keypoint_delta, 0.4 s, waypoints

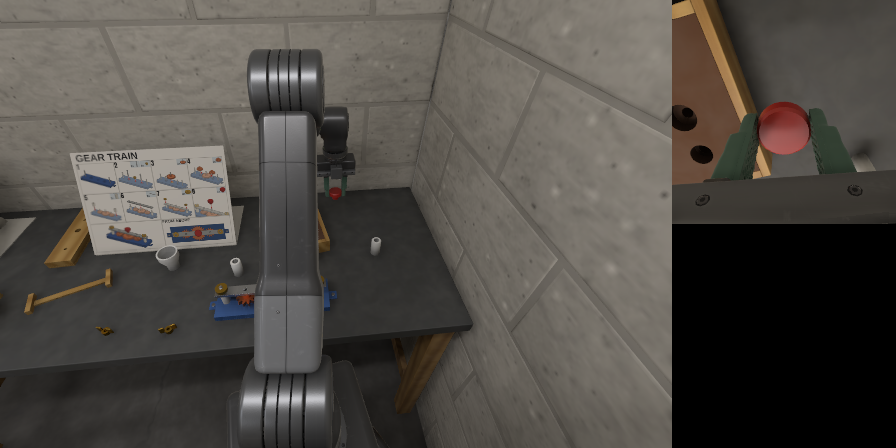R -2 571 750, 0 100 0, 100 0 10, 38. Base. Camera 705, 0 69 73, 100 0 0

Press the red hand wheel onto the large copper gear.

R427500367539499503463499496 B500500500
